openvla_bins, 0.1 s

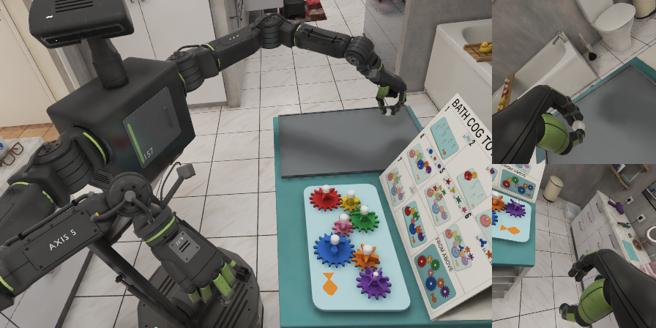R -63 215 623, 12 76 64, 81 30 -50, 45, tips 15 17 124, 24 76 125, 7 77 125, -10 40 66, -22 39 59. L 445 -169 1094, 12 75 65, -99 8 9, 11, tips 15 -33 124, 24 -59 125, 7 -59 125, -10 -40 61, -21 -40 55. Base. Camera 738, -12 -76 -64

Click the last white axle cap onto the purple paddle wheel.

128 128 128 128 128 128 120 128 128 128 128 128 128 128 128 128 128 128 128 128 128 128 123 139 114 129 134 132 0 128 128 128 128 128 128 128 128 128 128 128 128 128 128 128 128 128 128
